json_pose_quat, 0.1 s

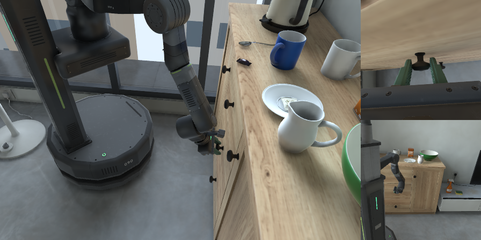R 259 -598 424, 60 -19 -78, -66 -66 -34, 34. Camera -301 -995 1218, 48 54 -69, 77 -64 3
{"arm": {"position": [0.259, -0.598, 0.424], "rotation": [0.045, -0.851, 0.407, -0.329], "gripper": 0.034}}

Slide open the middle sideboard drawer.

{"arm": {"position": [0.236, -0.576, 0.424], "rotation": [0.046, -0.851, 0.407, -0.329], "gripper": 0.000}}
